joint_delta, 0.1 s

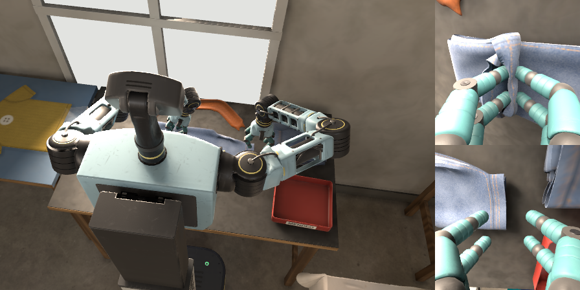R joints 90 60 -116 104 -96 63 -45, 442 -281 877, 0 3 -100, 0 -100 -3, 44, tips 19 -30 131, 19 30 131, -19 30 131, -19 -30 131. L joints 72 -2 -111 49 -103 81 -32, 511 75 810, 0 36 -93, 0 -93 -36, 1, tips 18 15 130, 19 -3 130, -19 0 130, -19 17 129. Torso joints 758. Base. Camera -410 -199 2048, 57 5 -82, 12 -99 2

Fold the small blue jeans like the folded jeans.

R500500500500500500500501t500500500i500500500m500500500r500500500 L500515514519507477499503t500504500i500490498m500487499r500499499 B500500500
